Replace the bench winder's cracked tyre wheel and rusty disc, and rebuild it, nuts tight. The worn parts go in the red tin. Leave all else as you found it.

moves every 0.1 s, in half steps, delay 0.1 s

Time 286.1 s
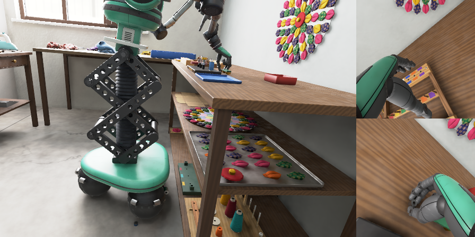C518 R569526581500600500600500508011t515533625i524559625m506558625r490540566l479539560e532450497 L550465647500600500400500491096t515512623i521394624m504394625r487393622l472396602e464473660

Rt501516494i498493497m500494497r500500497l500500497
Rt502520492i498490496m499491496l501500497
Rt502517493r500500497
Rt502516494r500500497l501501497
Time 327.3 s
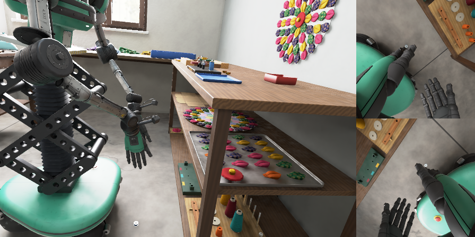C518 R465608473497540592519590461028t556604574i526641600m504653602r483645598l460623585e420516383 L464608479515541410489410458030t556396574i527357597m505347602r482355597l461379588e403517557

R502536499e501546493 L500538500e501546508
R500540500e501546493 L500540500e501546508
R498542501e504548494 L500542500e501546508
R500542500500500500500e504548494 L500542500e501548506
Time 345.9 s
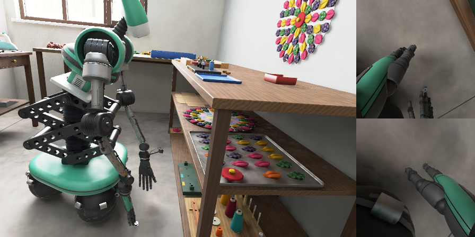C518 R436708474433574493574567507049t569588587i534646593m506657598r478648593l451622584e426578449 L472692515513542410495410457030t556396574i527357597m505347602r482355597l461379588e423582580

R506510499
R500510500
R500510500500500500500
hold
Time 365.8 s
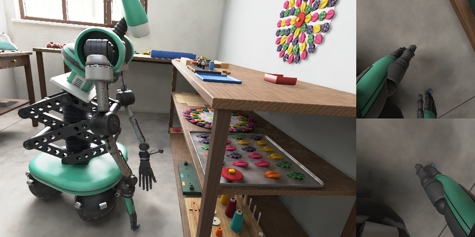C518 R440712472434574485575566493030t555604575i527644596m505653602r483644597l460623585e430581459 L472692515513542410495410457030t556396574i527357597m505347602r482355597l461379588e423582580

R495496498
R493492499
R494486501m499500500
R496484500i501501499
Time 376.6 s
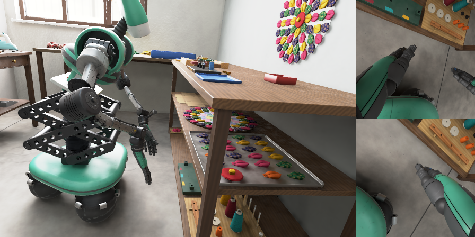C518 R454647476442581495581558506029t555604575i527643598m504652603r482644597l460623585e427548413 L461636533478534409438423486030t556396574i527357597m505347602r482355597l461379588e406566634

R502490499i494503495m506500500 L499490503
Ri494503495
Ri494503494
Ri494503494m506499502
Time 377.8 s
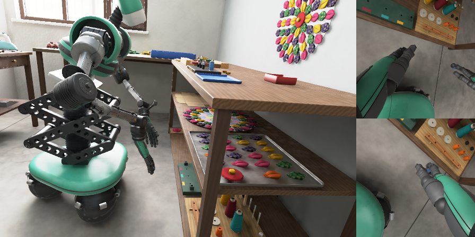C518 R455634476444583494582556508032t555604575i527650586m505652604r482644597l460623585e423537413 L462622534477534409435425489030t556396574i527357597m505347602r482355597l461379588e402555633

R500456500i495494507m504502498e482462508 L500458500500500500500e491454489
R500460500i495497505e484462509 L500460500e491456489
R500462500i495497506e484464509 L497462499e490456487
R500460500i496497506e484462509 L498460501e491456489
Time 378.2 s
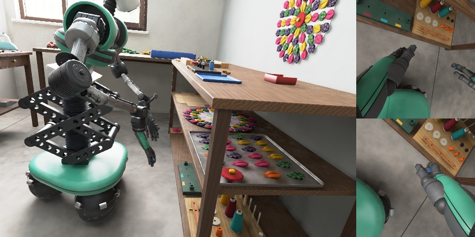C518 R455623476444583494582556508031t555604575i526649586m506651605r482644597l460623585e419528415 L462612534477534409435425489030t556396574i527357597m505347602r482355597l461379588e400544630

R498458501i496496507m504502497e483462507 L500460500e491456489
R497460499i496495508m504503496e486462508 L500462500e493456488
R499460498i495495507m504503496e486462508 L500460500e493456488
R500460500i495494508m504504495e487462510 L498460501e491456489
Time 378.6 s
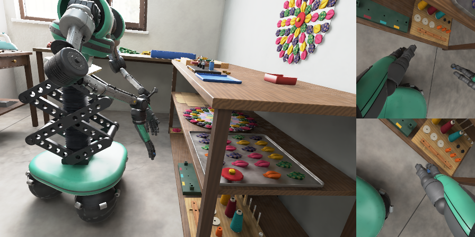C518 R455614476444583494582556508031t555604575i527648590m505651605r482644597l460623585e416520417 L462603534477534409435425489030t556396574i527357597m505347602r482355597l461379588e398535628

R500460500m505504495e487462510 L498460501e491456489
R498460501i495496506m505504495e487462510 L499460498e493456488
R497460499e486462508 L500462500e492458486
R497460499i495498502m506501498e488462507 L498460501e490458487
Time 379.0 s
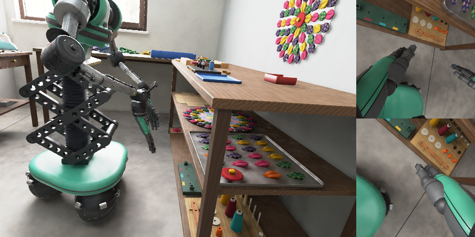C518 R455605476444583494582556509030t555604575i527643597m503655600r482644597l460623585e413512419 L461594534477534409435425489030t556396574i527357597m505347602r482355597l461379588e396525625

R498462501i495500500e489464509 L498462501e491458489
R498462501m505498501e489464509 L498462501e493460488
R498462501501502502500m504497503e489464509 L497462499e490462487
R497462499m504497504e489464509 L497462499499500503500e491462484
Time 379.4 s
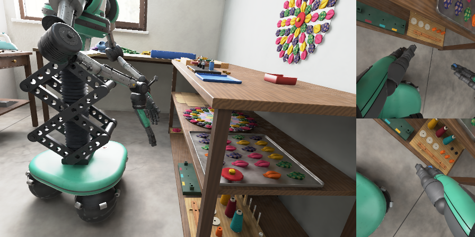C518 R455597476444583494582556508030t555604575i526641600m505657597r482644597l460623585e410504421 L461586534477534409435425489030t556396574i527357597m505347602r482355597l461379588e394516623

R497464499i497501498m504495506e487466510 L498466501e491462484
R497470499e487470514 L498470501e490464482
R498480501i497503497m504496505e488478514 L497480499e490474482
R498490501i497504495m504496505e493490509 L497490499e492488486
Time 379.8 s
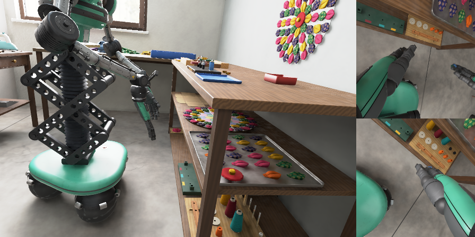C518 R454589476443582495582557508028t555604575i526639601m505655599r482644597l460623585e408496423 L461578534476533409436424489030t556396574i527357597m505347602r482355597l461379588e392508619

Ri497505494m504498503e495500504 L499498498e495500493
Le497504499
Ri497506493m504497504
hold
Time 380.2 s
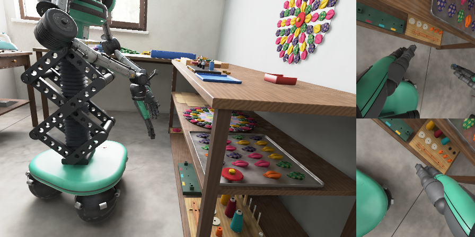C518 R454589476443582495582557508029t555604575i527642598m504655600r482644597l460623585e406495425 L460577534476533409436424489030t556396574i527357597m505347602r482355597l461379588e391506617

Ri496503496
R502492504498500501500i495502498 L500494509502502499500
R504480509497500499500i495502498 L498488525506504498500
R507466521498502496500 L495480544509506496500
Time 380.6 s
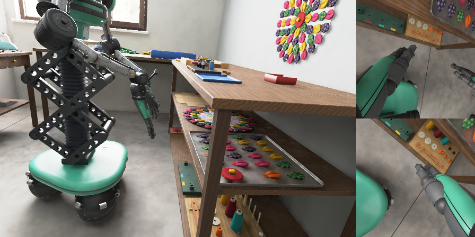C518 R454588477443582494582557508030t555604575i528645594m504652603r482644597l460623585e407495424 L460577534476534409435424489030t556396574i527357597m505347602r482355597l461379588e391506618

R510452528496502495500i494500500 L493472560514508496500
R511442536495502493500i494498502m505500500 L492468573515510495500
R513434540495504493500 L491464585517512493500
R514430542495504493500i494498502 L489460590518514492500
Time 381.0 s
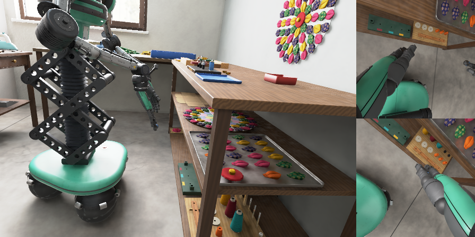C518 R456579482446584493584554505030t555604575i528646594m504651604r482644597l460623585e407495425 L459572547472544414432428485030t556396574i527357597m505347602r482355597l461379588e389500627

R515428544493504494500i494499502 L489460590521514493500
R515430544493504494500m506500499 L489460590521514493500
R514430542495504493500i494498502 L491460589518514492500
R514430542495504493500i493497502m506501498 L489460590519514494500
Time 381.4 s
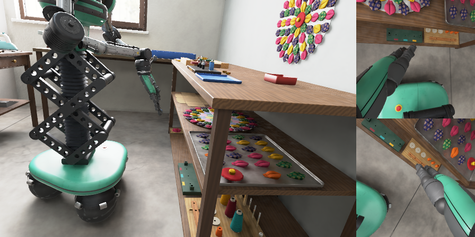C518 R460563492450586491587550500030t555604575i527645596m504652604r482644597l460623585e411497428 L456564567468558425426435481030t556396574i527357597m505347602r482355597l461379588e386488640

R512428543493504494500i493498502 L489458590519512494500
R513428540492502492500i494500499 L490456587518512492500
R512428538495502493500 L492456586518514492500
R510428539495504493500i494501498 L492454586518512492500
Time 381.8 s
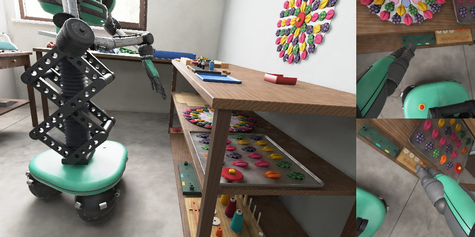C518 R463548500455589488589544495029t555604575i526642598m504653602r482644597l460623585e417500435 L454555587465570438421443480030t556396574i527357597m505347602r482355597l461379588e383472650

R510428537495504493500i494500500 L493448586518512492500
R510428537495504493500e560488533 L494448581518512492500
R510428537495504493500e597444508 L494448577518510492500
R510428533496504495500i495502498m506499502e619404494 L495448574517510493500
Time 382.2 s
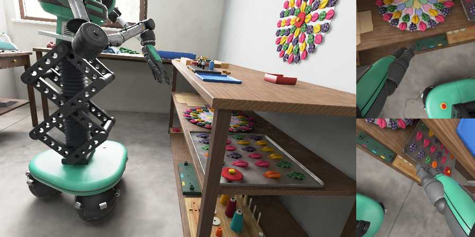C518 R465532509460590486592539490029t555604575i526641599m504654601r482644597l460623585e427500443 L453545607465581452415451479030t556396574i527357597m505347602r482355597l461379588e383450656

R514428527496506495500e615388498 L496444576516510491500
R522428521494508496500i495503497e595390509 L496440576516510491500e496400486
R535432511492508497500i495503497m507499501e574398516 L498434575516510491500
R548440501490508498500i495503496e556410513 L501432574515510489500
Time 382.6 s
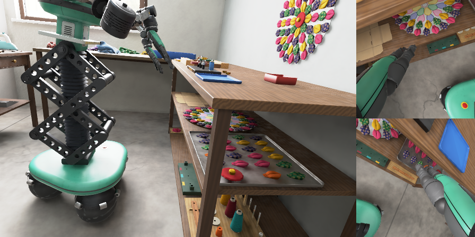C518 R469517514464592483593534485030t555604575i526642598m504655601r482644597l460623585e451479443 L452534624468588465411460480030t556396574i527357597m505347602r482355597l461379588e383426655

R561452489489508500500e539422509 L502430569515510489500
R567462480489510500500e526428504 L504426566515508489500
R572474471489510500500e520432500 L510422559515508489500
R572484465488508503500e515438500 L515418550515510489500
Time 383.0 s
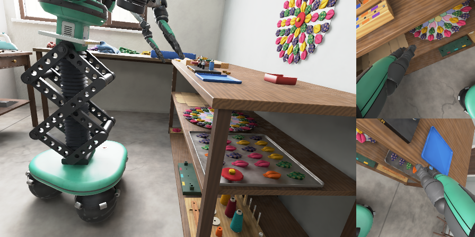C518 R482506512463590478592532476030t555604575i527642599m504655600r482644597l460623585e460461445 L453518640474594478406470483030t556396574i527357597m505347602r482355597l461379588e378411650

R570492461489508505500i495504495m507498502e511444500 L526414539514508487500
R572496460490508502500i495504494e508448503 L535412526512508488500
R571500458490508502500e507456510 L543414508510506489500
R571502458488508503500m507497503e506472515 L549414492510504487500
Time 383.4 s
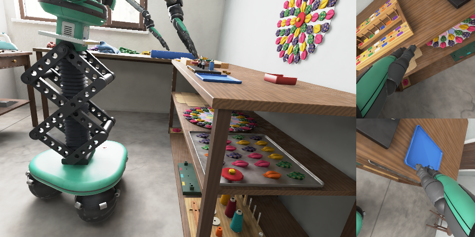C518 R497504504459587473589532467030t555604575i527643597m504655600r482644597l460623585e463448445 L458500649482598490403481486030t556396574i527357597m505347602r482355597l461379588e371406646

R570504456488508503500i495503494e509488520 L553420477508504488500
R569508457489508505500i495504494m507496503e508498523 L556428467506504489500
R569510459489508505500i495504493 L561428465504504489500
R565518463487508506500i495504493m507497503 L558430464504502489500
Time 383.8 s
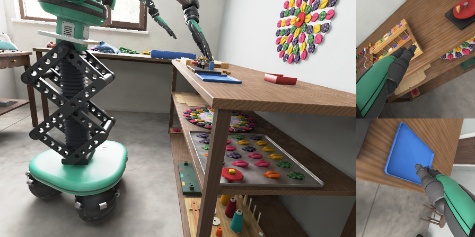C518 R513505494453583468585532458029t555604575i527643598m504653602r482644597l460623585e465444450 L470482645491600496401490488030t556396574i527357597m505347602r482355597l461379588e371402644

R548532470485508506500i495504493 L551438467504502489500
R532540479486508508500i495504493 L543446473502502490500
R516540491488506507500i495505491m506498502 L532458478501502493500
R506532498492502506500i495504492 L521472484
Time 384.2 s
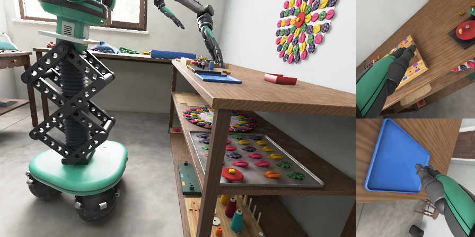C518 R524510487446576464580533450029t555604575i527645595m506651604r482644597l460623585e467447461 L482469638498600500401498490030t556396574i527357597m505347602r482355597l461379588e376401644

R500516500i495504491m504500500 L510486493
Ri496504491
Ri496503493m503501498
Ri498498501m502503497
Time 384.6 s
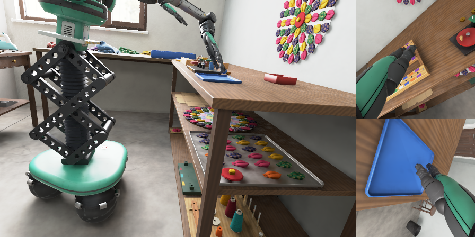C518 R524514486444573462579533448031t555604575i525650586m507650605r482644597l460623585e468450465 L485465636499600500400499490030t556396574i527357597m505347602r482355597l461379588e378400644

R500504500i498494507
R500512500i499495507m501502498
R500516500i499497506m501503496
R500516500i498497505
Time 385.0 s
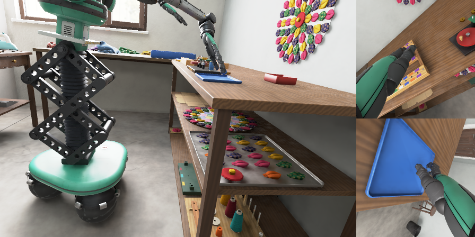C518 R524516486444573462579533448031t555604575i526648587m506651604r482644597l460623585e467451465 L485465636499600500400499491030t556396574i527357597m505347602r482355597l461379588e378400644

R500514500i498497506
R500512500i498497505m502503497
R499508498i498497504
Ri497498503
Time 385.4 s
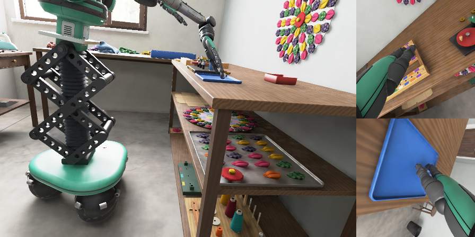C518 R525519486444573462579533448031t555604575i527646593m504654601r482644597l460623585e467452466 L485465636499600500400499491030t556396574i527357597m505347602r482355597l461379588e378400644

Ri497498503m502500499
Rm502499501
hold
Rt501500500i500501500m500498502
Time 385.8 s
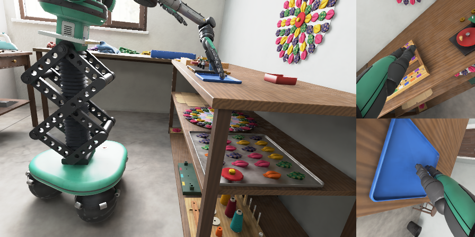C518 R524519486444573462579533448031t555604575i527643596m504655600r482644597l460623585e467453466 L485465636499600500400499491030t556396574i527357597m505347602r482355597l461379588e378400644

Rt504498501i502501499m500499502r500501500
Rt509494503i503502498m501500500r499501499l499501500
Rt510490507i503502497m502502498r497502498l496501499
Rt509488510i505503496m502502497r496502497l493501498
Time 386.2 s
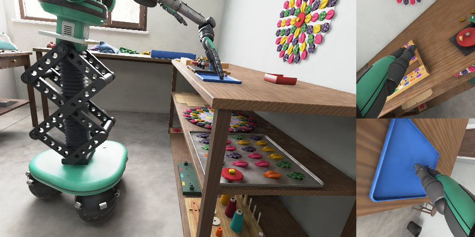C518 R524519486444573462579533448032t559602576i529643597m504655601r482646597l460623585e467453466 L485465636499600500400499491030t556396574i527357597m505347602r482355597l461379588e378400644

Rt506491508m502501499r496502497l492500498
Rt502495504m501502497
Rt500498502
Rt500499501
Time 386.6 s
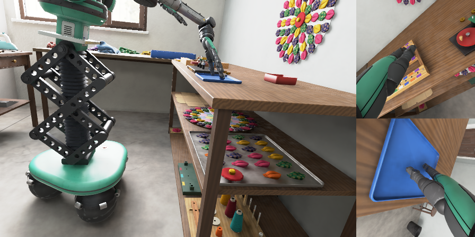C518 R524519486444573462579533448046t568590585i534646593m506655601r477648594l451624582e467453466 L485465636499600500400499491030t556396574i527357597m505347602r482355597l461379588e378400644

Rt501498501m500503496
hold
Rt502498501m500502497
Rt501499500
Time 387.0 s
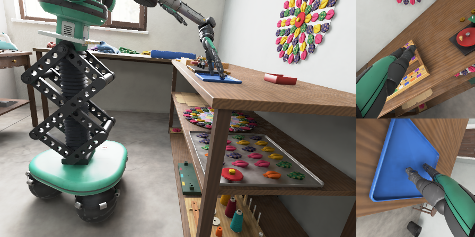C518 R524519486444573462579533448048t568588586i534646593m506656599r477648594l451624582e467453466 L485465636499600500400499491030t556396574i527357597m505347602r482355597l461379588e378400644

hold
Rm500502497
hold
hold
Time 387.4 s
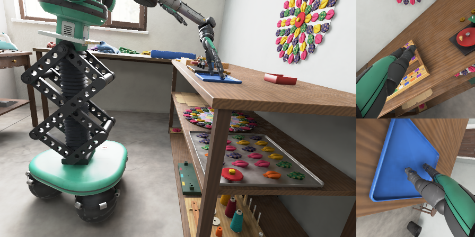C518 R524519486444573462579533448048t569588586i534646593m505654601r477648594l451624582e467453466 L485465636499600500400499491030t556396574i527357597m505347602r482355597l461379588e378400644

hold
hold
hold
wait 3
R498496505
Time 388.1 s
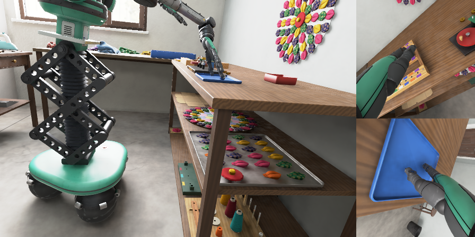C518 R524519486444573462579533448048t569587586i534646593m505655601r477648594l451624582e467453466 L485465636499600500400499491030t556396574i527357597m505347602r482355597l461379588e378400644

R495492509
R494488511
R493484514
R488476518
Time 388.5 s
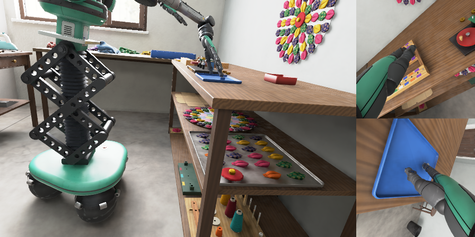C518 R523518488444573462579533448048t569587586i534646593m505655601r477648594l451624582e467452466 L485465636499600500400499491030t556396574i527357597m505347602r482355597l461379588e378400644

R484470518
R482460514e502476490
R483456512
R490472507 Le499492494
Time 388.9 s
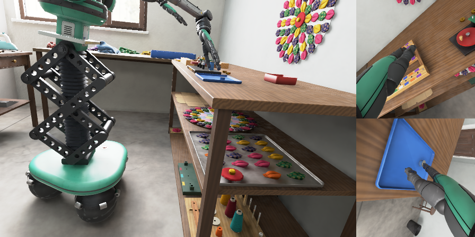C518 R520510492444574462579533448048t569587586i534646593m505655601r477648594l451624582e468449465 L485465636499600500400499491030t556396574i527357597m505347602r482355597l461379588e378400644

R494492502
R500498500
hold
R502500499
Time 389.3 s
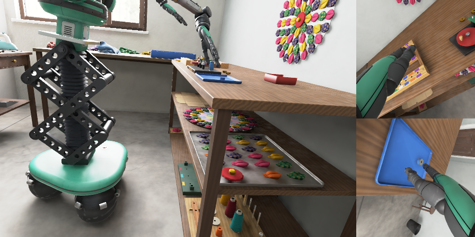C518 R519508492444573462579533448048t569587586i534646593m505655601r477648594l451624582e468447464 L485465636499600500400499491030t556396574i527357597m505347602r482355597l461379588e378399643

R509500496507496495500
R519500489513490490500
R527502482516486487500
R532502479519482483500
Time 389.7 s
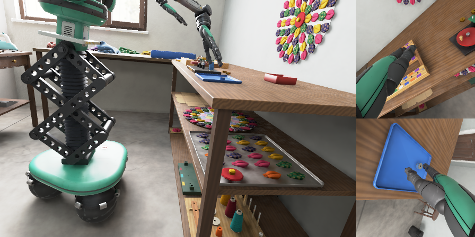C518 R523508491449578464583532454048t569587586i534646593m505655601r477648594l451624582e467447461 L485465636499600500400499491030t556396574i527357597m505347602r482355597l461379588e378399643

R534502479521482482500
R532502479521482482500
R532502479521482482500
R534502479521482482500
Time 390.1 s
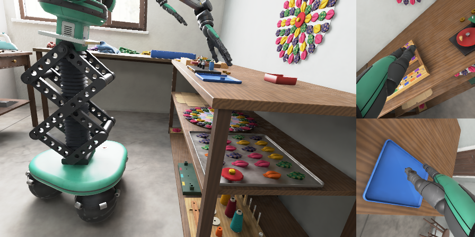C518 R530510487465589470592527471048t569587586i534646593m505655601r477648594l451624582e465446450 L485465636499600500400499491030t556396574i527357597m505347602r482355597l461379588e378399643

R534504479521482482500
R532504479521482482500e478500455
R534504479521482482500
R534502479521482482500
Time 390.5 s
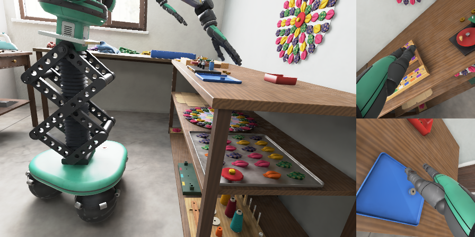C518 R539511483480596481598517488048t569587586i534646593m505655601r477648594l451624582e460447440 L485465636499600500400499491030t556396574i527357597m505347602r482355597l461379588e378399643

R534504477521482482500
R534504479521482482500
R529504481519486483500
R523502483516488487500
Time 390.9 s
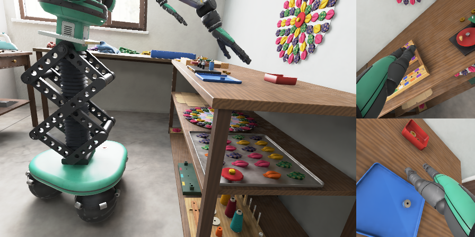C518 R547512479495600494600506503048t569587586i534646593m505655601r477648594l451624582e456449432 L485465636499600500400499491030t556396574i527357597m505347602r482355597l461379588e378399643

R513500490
R504500498503498497500
hold
hold
